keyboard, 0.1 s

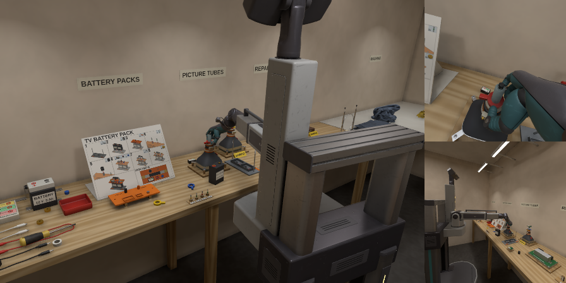R -1 646 1675, -36 91 -20, -46 1 89, 12, tips 17 26 104, 17 72 105, 7 33 75, -8 29 68, -17 30 60. Base. Camera 1603, 1 35 94, 100 -2 0

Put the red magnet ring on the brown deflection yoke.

> x3 thumb 0 -1 0 index 0 2 1
